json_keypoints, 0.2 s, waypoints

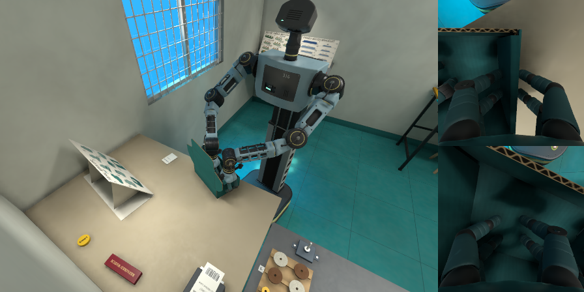R 496 -109 817, 1 -1 -100, -20 98 -1, 27, tips 19 -22 130, 19 20 130, -19 22 130, -19 -22 131. L 520 35 840, 1 0 -100, 18 98 0, 22, tips 18 18 129, 19 -20 129, -19 -20 130, -19 16 129. Base. Camera 1019 455 1711, -53 -52 -67, -70 72 0
{"right": {"points": [494.3, -108.2, 936.9, 500.3, -131.7, 817.1, 490.9, -86.1, 816.7], "thumb": [18.9, -22.2, 130.3], "index": [18.6, 20.5, 129.9], "middle": [-18.6, 21.9, 130.2], "ring": [-18.6, -22.3, 130.6]}, "left": {"points": [519.7, 34.5, 960.3, 524.2, 55.1, 840.3, 516.6, 14.0, 840.3], "thumb": [18.4, 18.0, 129.4], "index": [18.6, -20.0, 129.4], "middle": [-18.6, -20.2, 129.6], "ring": [-18.6, 15.8, 129.1]}, "base": [0.0, 0.0, 0.000]}

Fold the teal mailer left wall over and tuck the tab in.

{"right": {"points": [493.4, -109.1, 929.3, 499.3, -133.9, 809.5, 489.4, -85.4, 809.2], "thumb": [18.8, -23.2, 131.0], "index": [18.6, 23.0, 131.0], "middle": [-18.6, 22.6, 130.3], "ring": [-18.6, -22.0, 130.6]}, "left": {"points": [521.5, 38.3, 953.8, 524.2, 50.5, 833.9, 519.9, 27.2, 833.8], "thumb": [18.4, 13.9, 128.4], "index": [18.6, -9.5, 127.3], "middle": [-18.6, -9.6, 127.3], "ring": [-18.6, 9.4, 127.0]}, "base": [0.1, 0.1, 0.000]}
